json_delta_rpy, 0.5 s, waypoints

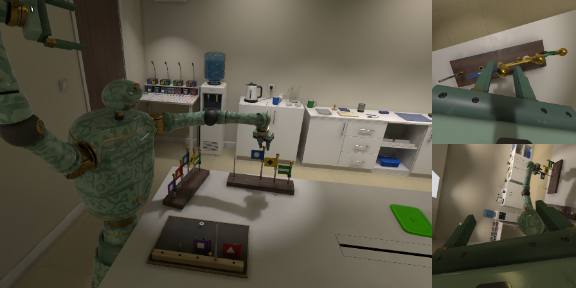R 207 -246 894, 25 95 -21, 46 -31 -84, 110. L 570 618 268, 6 39 -92, 98 -20 -2, 37. Base. Camera 901 -795 901, -38 83 -40, 90 43 3

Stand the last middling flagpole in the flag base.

{"right": {"position": {"x": 0.1, "y": -0.1, "z": -0.1}}, "left": {"position": {"x": -5.2, "y": -127.6, "z": 12.3}, "rotation": {"roll": 1.6, "pitch": -1.1, "yaw": -6.9}}}
